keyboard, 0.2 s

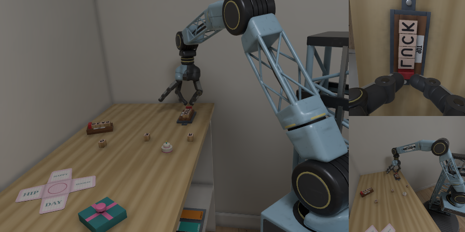R 29 423 1305, -5 100 2, -97 -5 23, 7, tips 0 -16 176, 30 125 157, 0 14 179, -30 124 157. Base. Camera 496, -3 35 93, 100 9 0

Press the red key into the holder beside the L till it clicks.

> f3 x7 thumb 0 3 0 middle 0 -3 0
